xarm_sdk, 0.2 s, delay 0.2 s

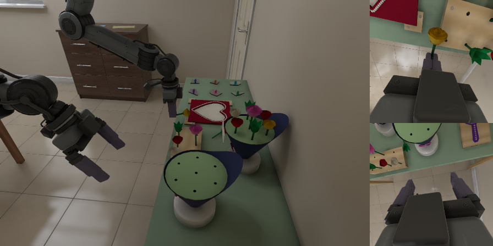R 291 -116 193, 51 24 -83, 36 -93 -5, 94. L 229 281 80, 6 0 -100, 38 -93 3, 5. Base. Camera 620 -358 559, -38 72 -58, 88 47 0
right.set_servo_cartesian([291.2, -115.8, 192.8, -176.8, -34.3, 19.5])
right.set_gripper_position(850)
left.set_servo_cartesian([228.9, 280.7, 80.4, 178.5, -3.4, 22.3])
left.set_gripper_position(45)
base.move(0.0, 0.0, 0.0)

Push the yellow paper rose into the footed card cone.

right.set_servo_cartesian([317.8, -116.3, 250.2, -164.4, -31.4, 16.9])
right.set_gripper_position(823)
left.set_servo_cartesian([263.2, 246.0, 134.1, 179.2, -13.2, 14.1])
left.set_gripper_position(56)
base.move(0.0, 0.2, 0.0)
